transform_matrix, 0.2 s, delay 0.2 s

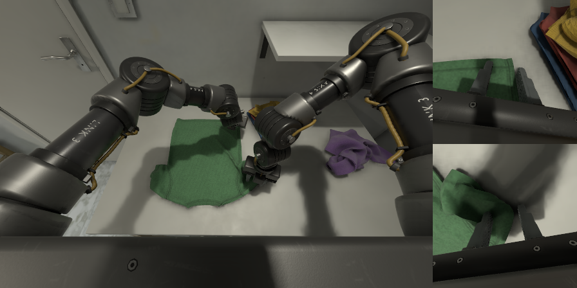R 351 -146 15, 1 1 -100, -35 -94 -1, 43. L 649 -97 17, 58 -21 -78, -35 -94 0, 40. Base. Head 0 54. Camera 122 0 573, 58 0 -81, 0 -100 0
right matrix: 0.938 -0.346 0.007 0.351 -0.346 -0.938 0.007 -0.146 0.004 -0.009 -1.000 0.015; gripper: 0.043
left matrix: 0.734 -0.351 0.582 0.649 -0.278 -0.937 -0.214 -0.097 0.620 -0.005 -0.785 0.017; gripper: 0.040
base: 0.000 0.000 0.000
head: 0.000 0.951

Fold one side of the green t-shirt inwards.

right matrix: 0.938 -0.346 -0.002 0.353 -0.346 -0.938 -0.001 -0.143 -0.002 0.002 -1.000 0.012; gripper: 0.035
left matrix: 0.740 -0.351 0.574 0.651 -0.276 -0.936 -0.217 -0.093 0.614 0.002 -0.790 0.014; gripper: 0.031
head: -0.001 0.949
